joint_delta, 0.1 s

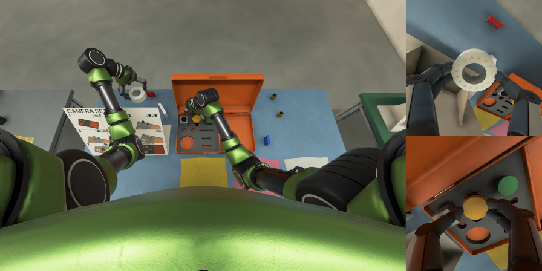R joints -28 9 96 23 -75 142, 497 40 80, -2 -4 -100, -41 -91 4, 40, tips 0 -28 144, 12 29 146, -12 29 146. L joints 22 23 98 43 -109 115, 575 340 203, 0 -1 -100, 47 -88 0, 72, tips 0 45 145, 12 -44 146, -12 -44 146. Torso joints 724. Base. Head 0 69. Camera 90 2 854, 36 0 -93, 0 -100 0

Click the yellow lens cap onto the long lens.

R500499496501504498485t500513497i500488498m500489498 L500500500500500500485t500482498i500515499m500515498 B500500500 E500499
